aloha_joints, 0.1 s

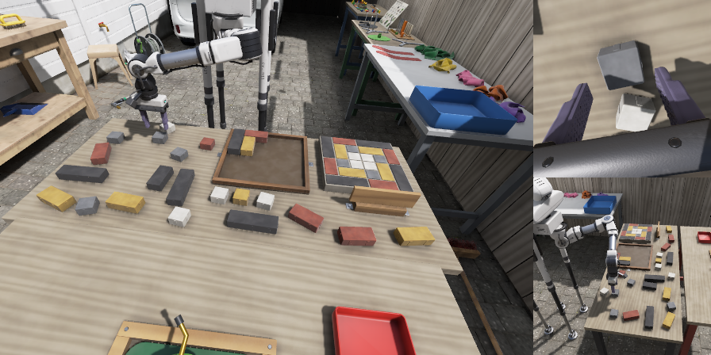R joints -28 103 99 110 80 77 -80, 662 -208 874, -1 -1 -100, 0 -100 1, 64. Torso joints 615. Base. Camera 1476 270 1405, -74 -3 -68, -9 99 6
[-0.489, 1.789, 1.723, 1.918, 1.404, 1.349, -1.388, 0.58, 0.615, 0.000, 0.000, 0.000]

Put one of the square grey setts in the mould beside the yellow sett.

[-0.484, 1.770, 1.749, 1.918, 1.430, 1.331, -1.393, 0.58, 0.615, 0.000, 0.000, 0.000]
